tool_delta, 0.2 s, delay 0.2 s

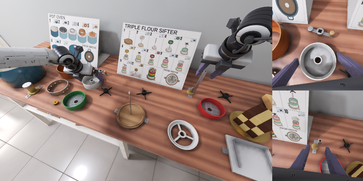R 318 319 389, 15 89 43, 94 0 -33, 50. L -278 458 503, 4 89 45, 100 0 -8, 128. Base. Camera 1288, 0 74 67, 100 0 0

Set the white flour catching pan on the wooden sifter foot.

R500500500 L500500500500500500478 B500500500
